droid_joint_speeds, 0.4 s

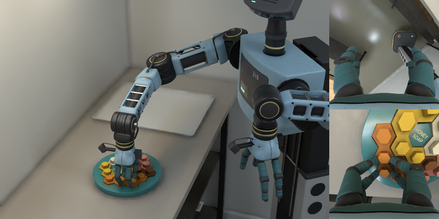R joints 75 15 -89 69 -103 82 -4, 527 -47 43, 0 0 -100, -51 -86 0, 21, tips 19 -18 131, 19 19 131, -19 20 131, -19 -19 131. L joints 48 123 -28 128 -58 95 -72, 280 402 318, 0 0 -100, 0 -100 0, 112, tips 19 66 131, 19 -66 131, -19 -66 131, -19 66 131. Torso joints 779. Base. Camera 819 1384 1174, -24 -82 -51, -96 29 -1

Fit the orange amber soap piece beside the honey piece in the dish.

[0.00, 0.01, 0.00, 0.01, 0.00, 0.00, 0.00, 0.76, 0.000, -0.015, 0.002, 0.000, 0.019, 0.003, 0.000, 0.020, 0.004, 0.000, -0.020, 0.003, 0.00, 0.00, 0.00, 0.00, 0.00, 0.00, 0.00, 0.00, 0.000, 0.000, 0.000, 0.000, 0.000, 0.000, 0.000, 0.000, 0.000, 0.000, 0.000, 0.000, 0.000, 0.000, 0.000, 0.000]
